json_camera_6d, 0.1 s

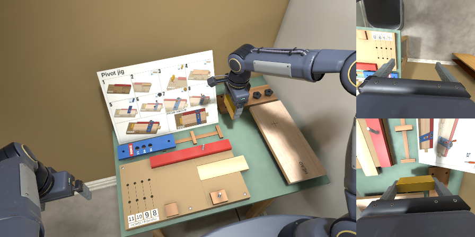R 199 -49 852, 4 56 83, -23 -80 56, 89. L -296 215 598, 4 57 82, -97 21 -10, 110. Base. Camera 1673, -4 -57 -82
{"right": {"position": [0.199, -0.049, 0.852], "rotation": [-0.972, 0.214, -0.095, -0.231, -0.799, 0.556], "gripper": 0.089}, "left": {"position": [-0.296, 0.215, 0.598], "rotation": [0.229, 0.791, -0.568, -0.973, 0.212, -0.096], "gripper": 0.110}, "base": [0.000, 0.000, 0.000]}

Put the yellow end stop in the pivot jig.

{"right": {"position": [0.169, -0.012, 0.826], "rotation": [-0.972, 0.215, -0.096, -0.231, -0.795, 0.561], "gripper": 0.080}, "left": {"position": [-0.296, 0.215, 0.598], "rotation": [0.228, 0.791, -0.568, -0.973, 0.212, -0.096], "gripper": 0.110}, "base": [0.000, 0.000, 0.000]}
